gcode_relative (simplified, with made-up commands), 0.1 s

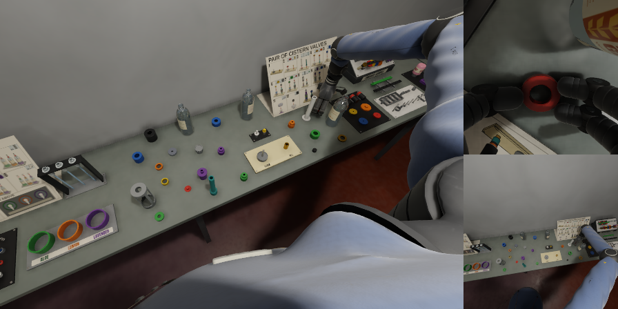R 761 -779 17, 0 0 -100, -68 73 0, 32, tips 0 -29 159, 15 26 160, -15 25 160. Base. Head -21 57. Camera 124 -35 890, 51 -19 -84, -36 -93 0

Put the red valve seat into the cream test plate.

G91 G1 X-0.3 Y0.0 Z9.4 A0.0 B0.0 C0.0 S17.7
